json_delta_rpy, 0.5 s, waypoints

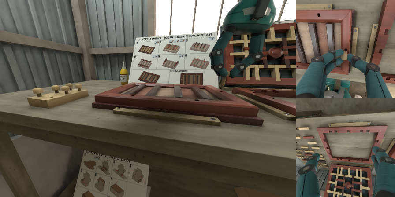R 370 -371 202, 29 -17 -94, 2 98 -17, 126, tips 0 -75 146, 12 74 147, -12 74 147. L 493 -115 88, 0 12 -99, -2 -99 -12, 7, tips 0 11 145, 12 -13 146, -12 -12 146. Base. Head 14 17. Camera 181 23 96, 93 23 -30, 25 -97 0

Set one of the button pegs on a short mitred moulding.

{"right": {"position": {"x": -0.1, "y": 0.0, "z": 0.0}, "index": {"index_x": 0.0, "index_y": -0.1, "index_z": 0.0}, "middle": {"middle_x": 0.0, "middle_y": -0.1, "middle_z": 0.0}}, "left": {"position": {"x": 0.4, "y": 2.5, "z": -8.8}, "rotation": {"roll": -2.3, "pitch": 0.4, "yaw": 0.0}, "grip": 0.00, "thumb": {"thumb_x": 0.0, "thumb_y": -12.7, "thumb_z": -6.3}, "index": {"index_x": 0.0, "index_y": 10.5, "index_z": -3.8}, "middle": {"middle_x": 0.0, "middle_y": 10.2, "middle_z": -4.6}}}
